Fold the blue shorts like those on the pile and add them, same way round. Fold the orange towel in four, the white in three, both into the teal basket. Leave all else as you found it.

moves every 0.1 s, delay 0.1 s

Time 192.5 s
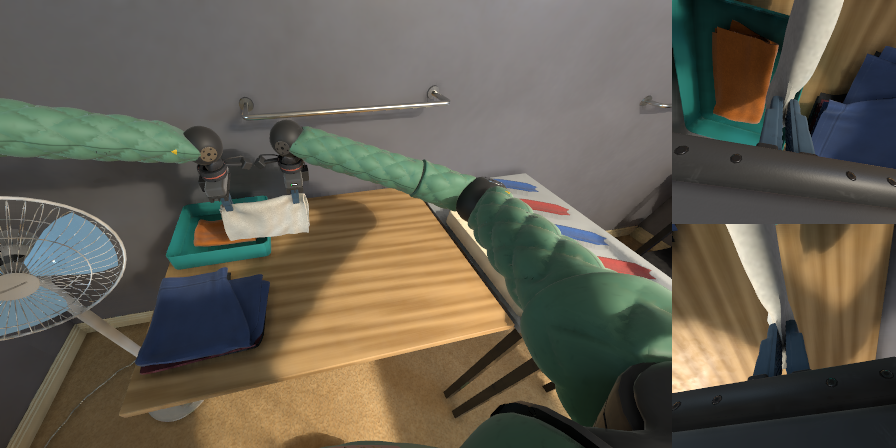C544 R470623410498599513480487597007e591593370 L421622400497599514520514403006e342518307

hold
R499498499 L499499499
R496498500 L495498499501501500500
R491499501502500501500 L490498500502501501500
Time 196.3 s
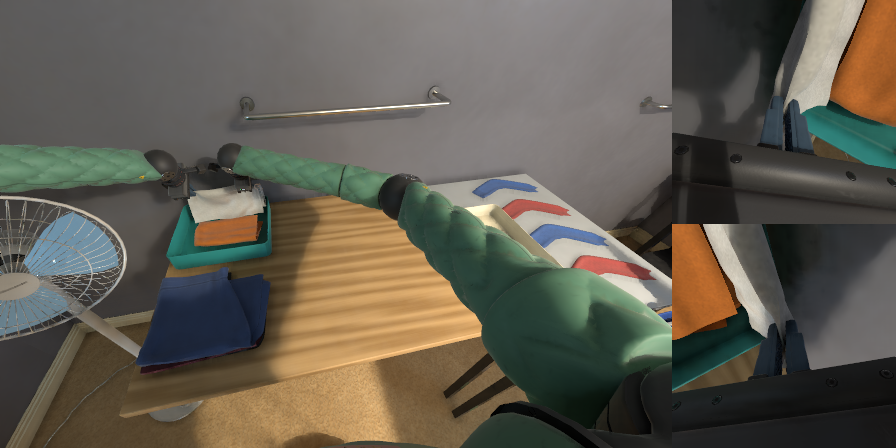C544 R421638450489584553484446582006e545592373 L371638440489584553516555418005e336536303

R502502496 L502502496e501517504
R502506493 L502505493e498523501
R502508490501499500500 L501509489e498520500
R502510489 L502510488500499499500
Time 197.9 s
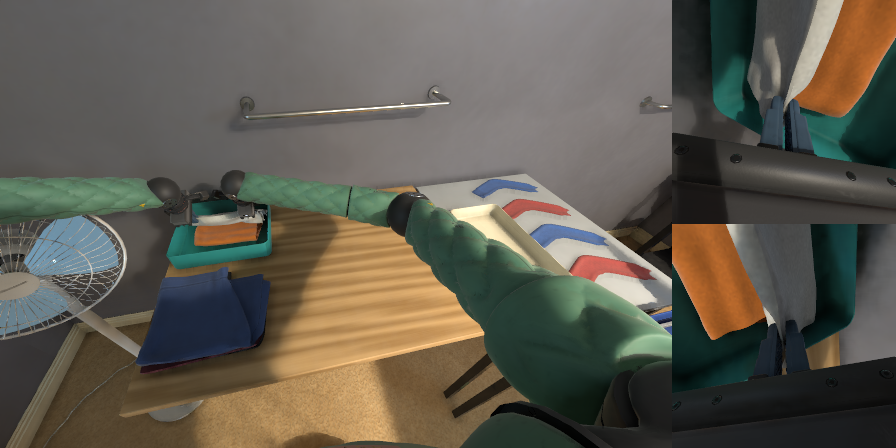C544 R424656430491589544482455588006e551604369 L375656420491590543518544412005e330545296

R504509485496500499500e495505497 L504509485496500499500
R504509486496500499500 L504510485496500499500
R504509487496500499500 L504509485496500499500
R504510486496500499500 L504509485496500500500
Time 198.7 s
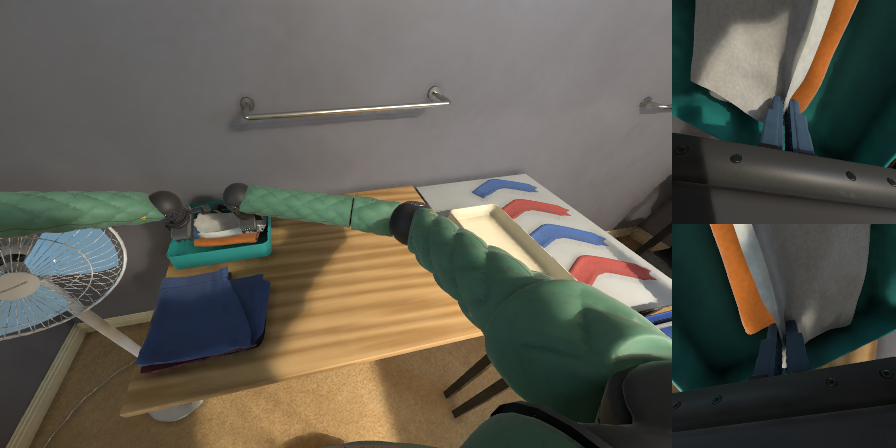C544 R426665420493593536482464591006e553609367 L377665410494593535519536409005e328548294

hold
hold
R502498499499500500540 L502498498500500501540
R502498499500500500540 L502497498500500501540
R501497498500500500540 L501496498500500500540
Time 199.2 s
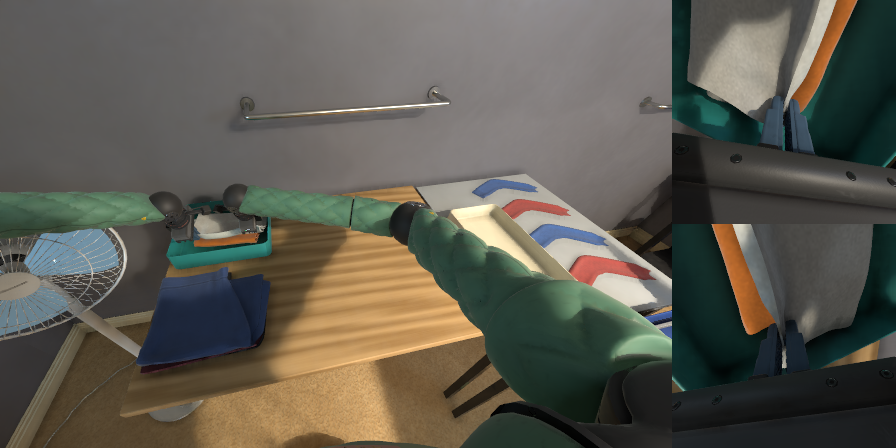C544 R426665420493593535482464591016e553609367 L377665410493593535519536409020e328547295

R501495497500500500539 L501495497500500500534
R501494496 L502495496
R502494495 L502494494
R503493493 L502493493
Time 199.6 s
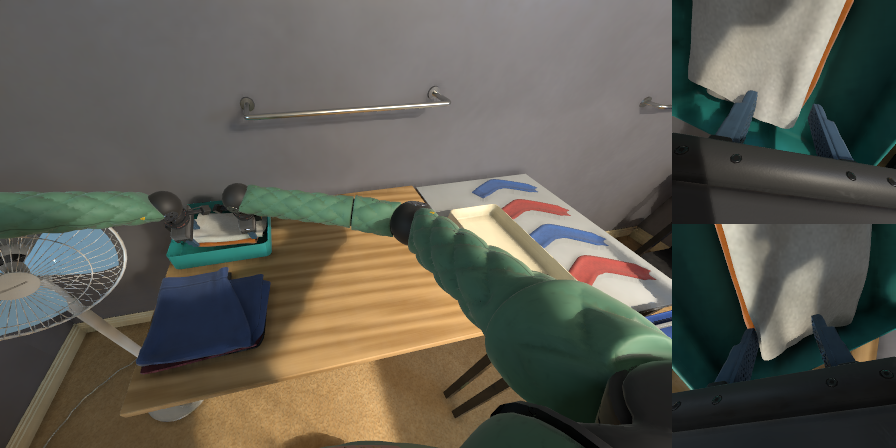C544 R426663419493593536482464591065e554609367 L377663409493593535519536409065e328547293

R503491491 L503491491
R503490490 L503489490
R503490492 L502489491e501496501
R503489493 L503488493
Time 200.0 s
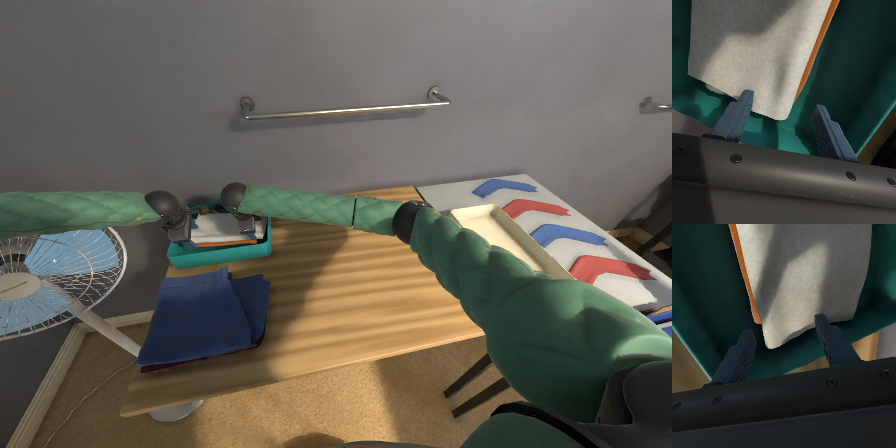C544 R427660415493593536482464591065e555608368 L378660405493593535519536409065e326544290

R503483491 L503483491
R504476488 L504476488
R506472488e501489505 L505472487
R509471489 L507472489
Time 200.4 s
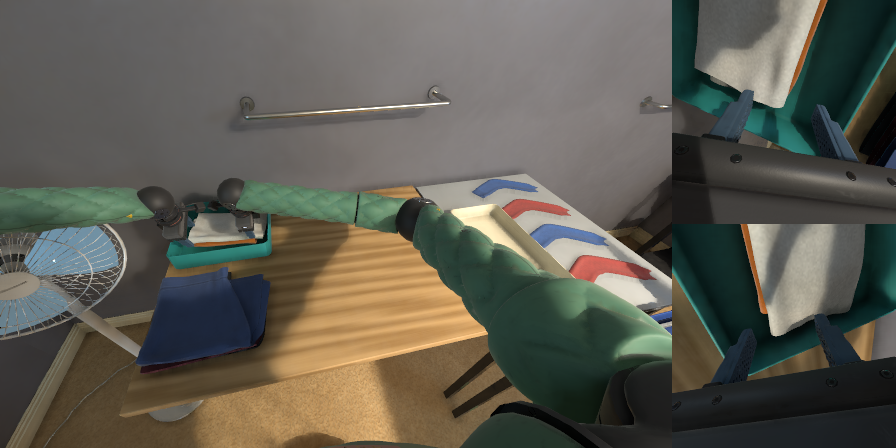C544 R428652411493593536482464591065e558605369 L379652401493593535519536409065e323540285

R514471492 L510472491
R518475495 L512474492e502491502
R521478497 L514477495e504492506
R524479499 L515479497e505493508
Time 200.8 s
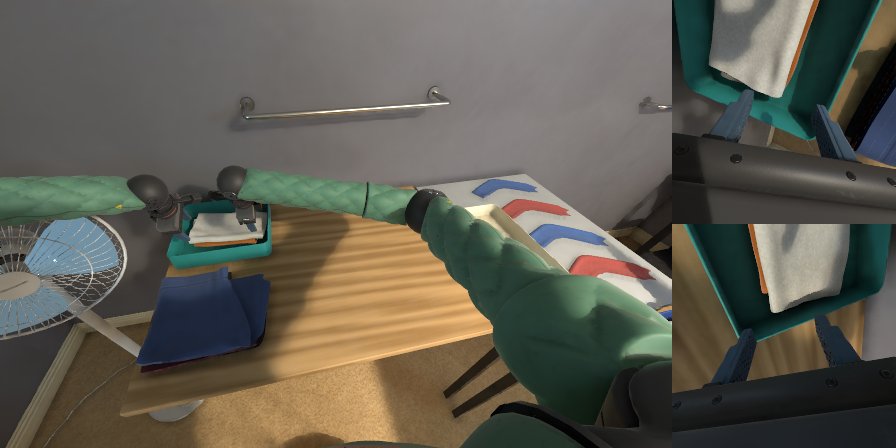C544 R434641409492593536482464591065e565600371 L383641398493593535519536409065e322536283

R524481500 L515481497
R523482501 L514482498
R518487501 L511487499
R512492501 L507492500
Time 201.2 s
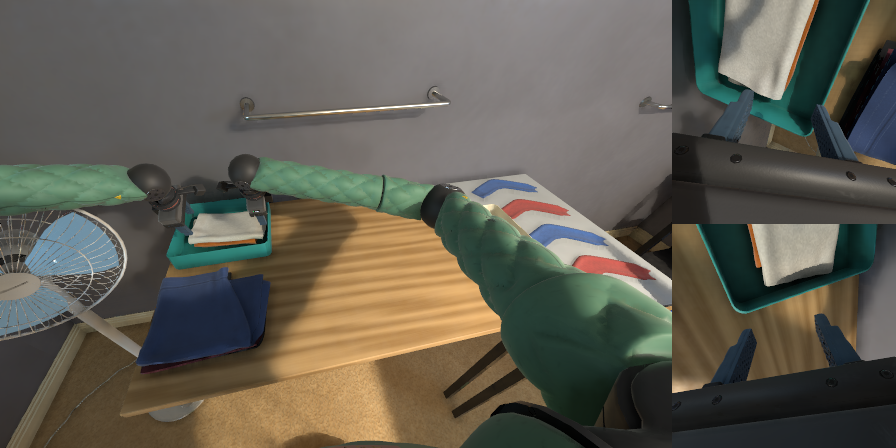C544 R444633409493593536482464591065e573598372 L389633397493593535519536409065e323533284

R506496500 L504496500
hold
R501499499 L501498499
hold
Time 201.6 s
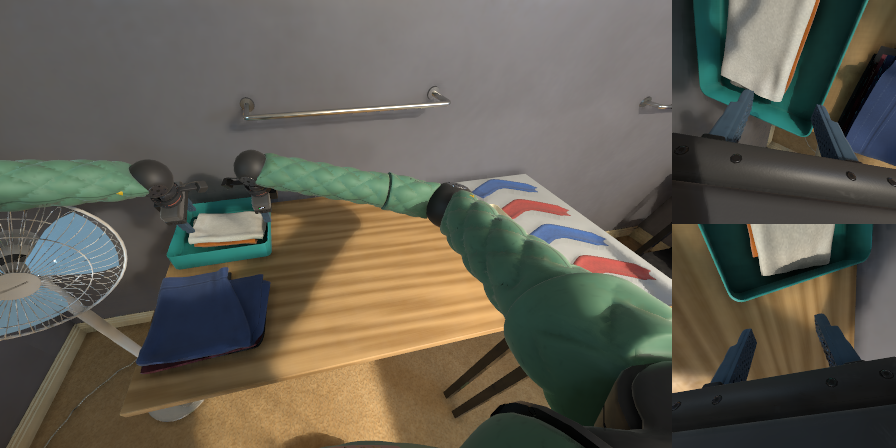C544 R446632409493593536482464591065e574597372 L390632397493593535519536409065e323532284

R502498499500500500540 L502498499500500500540
R504497499500500500540 L504497498500500500540
R508496498499500500540 L507496497500500500537
R514494496498500500521 L512494496499500500500
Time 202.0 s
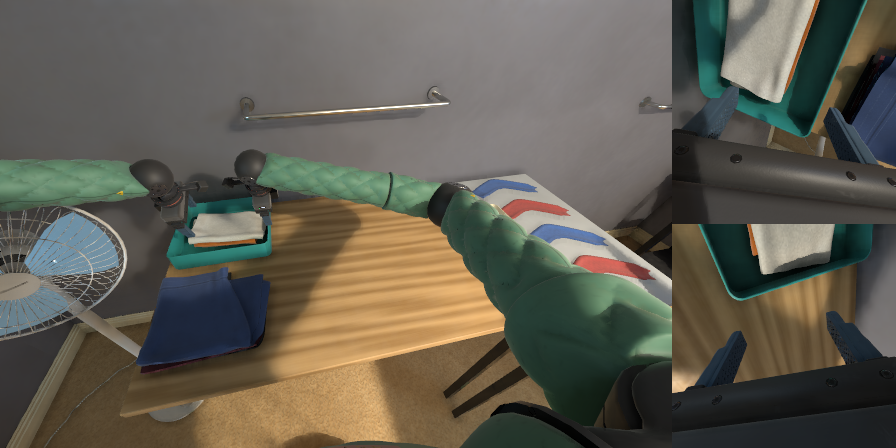C544 R448632409493593535481464592106e576597372 L391632397493593535519536408109e323532284

R520493495498500500500 L517492495498500500500
R527490494498500500500 L524490494497500500500e511495518
R532489493497500499500 L529489493497500499500e512494519
R534488493496500499500 L530488492497500499500e512493518
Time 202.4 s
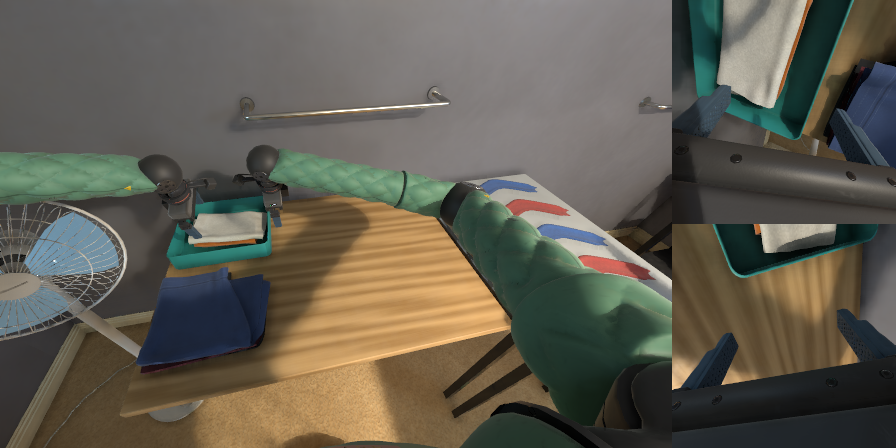C544 R458628407493595532481468593110e585596370 L400628395494595532519532407110e326529288

R534488493496500499500 L530488491496500499500
R534488493497500499500 L530487492496500500500
R534488492497500499500 L531487491497500500500
R535487492496500499500 L532487491497500499500
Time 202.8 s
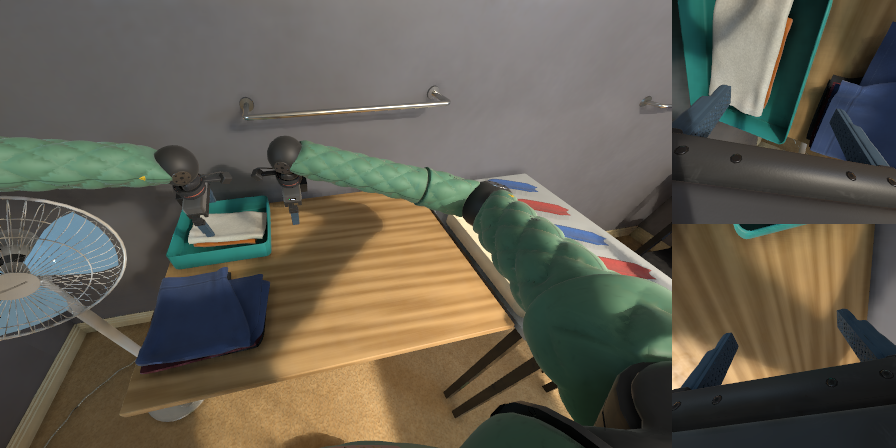C544 R473623404495596527481473594110e598594368 L413623391495596527519527406110e330525294

R535487493496500499500 L530488492496500499500
R535488493496500499500 L530488492496501499500e517493521
R535488492496500499500 L531488491497500499500
R535488492497500499500e527493491 L531487491497500499500
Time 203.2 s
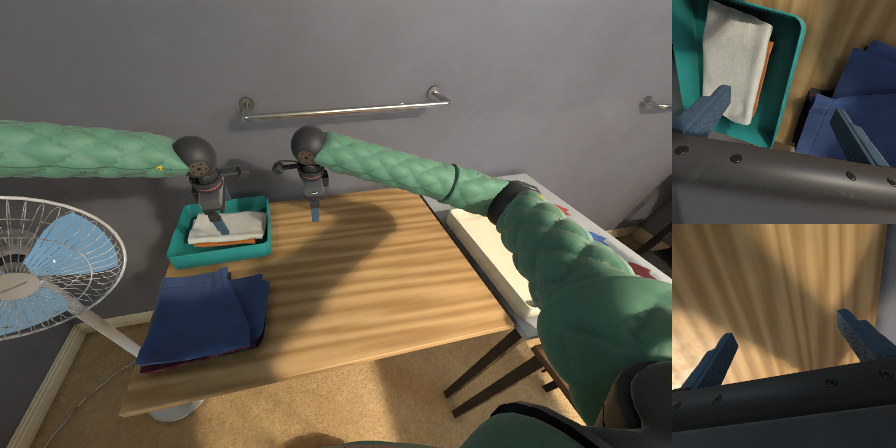C544 R488618401496598521480479596110e611591364 L426618388496598521520522404110e336521301

R534488492497500500500e526490491 L530487492497500500500
R534487493496500500500e526492490 L530487492496500500500
R535488493496500499500 L531488492496500499500
R535489493496500499500 L530488492497500499500
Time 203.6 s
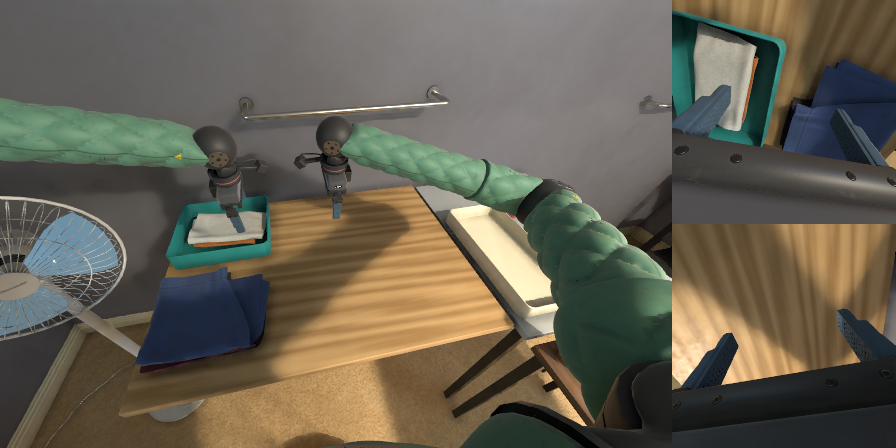C544 R503613398496599516480483597110e624587359 L439613384497599516520516403110e342518308

R534488492496500499500 L529488491497500499500
R533487492497500499500 L530488491497500499500
R531488492497500499500 L528489492497501499500e521495519
R527490494497500499500 L524490493497500499500
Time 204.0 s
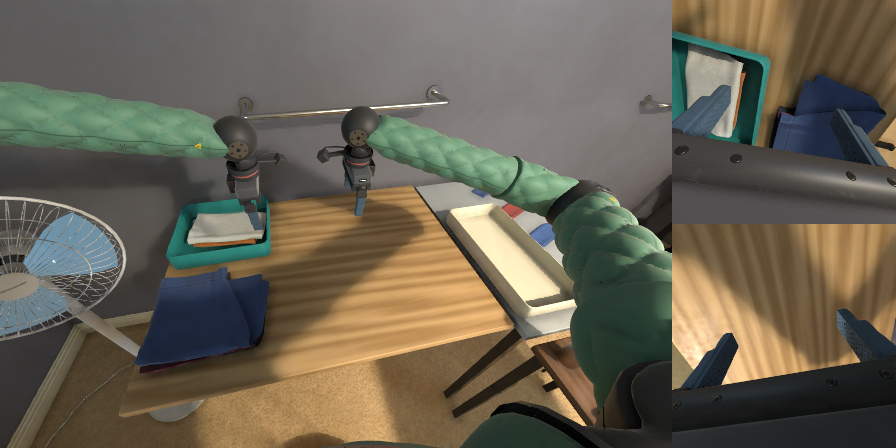C544 R517609394497599511480489597110e636583352 L452609381498599512519512403110e349515314

R522492495498500499500 L519491494497500499500
R514494496498500499500 L512494495
R507495497 L505496497
L501498498500500500500
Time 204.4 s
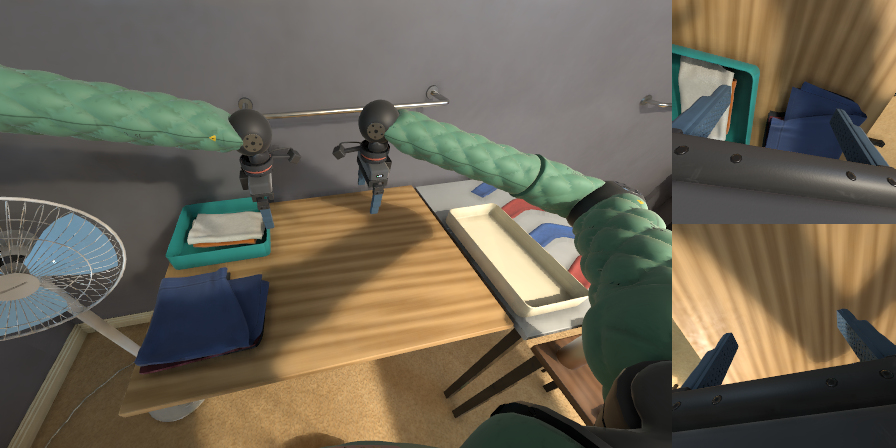C544 R524607393498600508480492598110e640581349 L458606379498600509519509402110e352513317

hold
hold
hold
hold
hold
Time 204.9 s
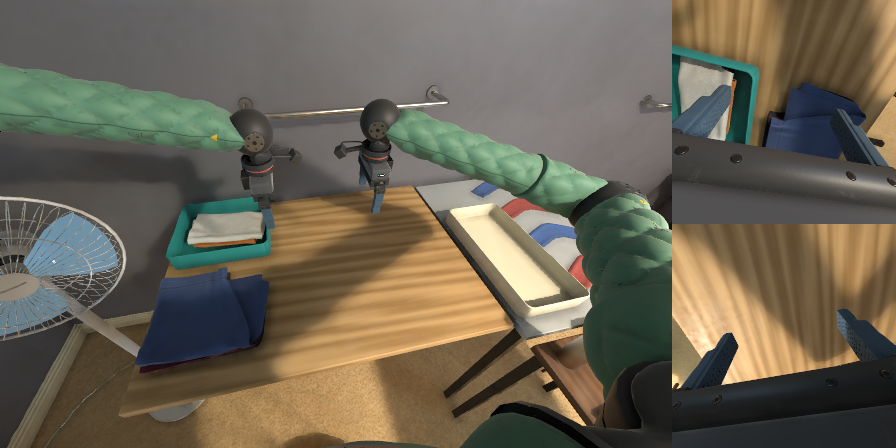C544 R524607393498600508480492598110e641581348 L458606379498600509519509402110e353513317

R498498498 L498499498
R497498498 L497499498
hold
hold
